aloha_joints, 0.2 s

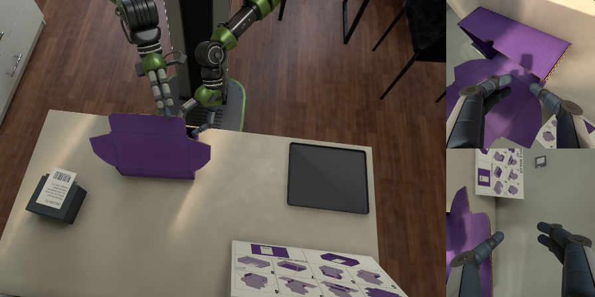R joints -35 -14 128 -7 -75 11, 489 21 323, 90 40 -18, 17 7 98, 55, tips 0 -37 146, 12 35 147, -12 36 147. L joints -36 -24 104 -42 -55 -11, 428 52 101, 76 -46 -46, 15 82 -56, 29, tips 0 24 145, 12 -23 147, -12 -22 146. Torso joints 757. Base. Camera 879 193 1034, -39 -3 -92, -12 99 2
[-0.636, -0.425, 1.810, -0.726, -0.965, -0.196, 0.23, 0.000, 0.024, 0.145, 0.012, -0.023, 0.147, -0.012, -0.022, 0.146, -0.615, -0.246, 2.237, -0.126, -1.312, 0.186, 0.44, 0.000, -0.037, 0.146, 0.012, 0.035, 0.147, -0.012, 0.036, 0.147, 0.757, 0.000, 0.000, 0.000]

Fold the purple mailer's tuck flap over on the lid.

[-0.616, -0.419, 1.780, -0.704, -0.945, -0.207, 0.46, 0.000, 0.053, 0.147, 0.012, -0.023, 0.147, -0.012, -0.022, 0.146, -0.644, -0.299, 2.231, -0.146, -1.240, 0.225, 0.43, 0.000, -0.036, 0.146, 0.012, 0.035, 0.147, -0.012, 0.036, 0.147, 0.756, 0.000, 0.000, 0.000]
